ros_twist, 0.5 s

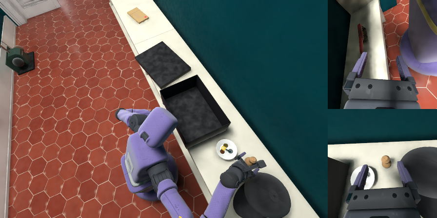R 501 -250 523, 81 12 -57, 13 -99 -3, 68. L 240 132 202, 14 -84 -53, -85 17 -49, 68. Camera 190 -235 1296, 9 46 -88, 91 -40 -12

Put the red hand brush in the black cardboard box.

right_twist: {linear: {x: 0.001, y: -0.001, z: -0.001}, angular: {x: 0.00, y: 0.00, z: 0.00}}
right_gripper: {position: 0.068}
left_twist: {linear: {x: 0.146, y: -0.146, z: -0.077}, angular: {x: 0.03, y: 0.15, z: 0.30}}
left_gripper: {position: 0.068}
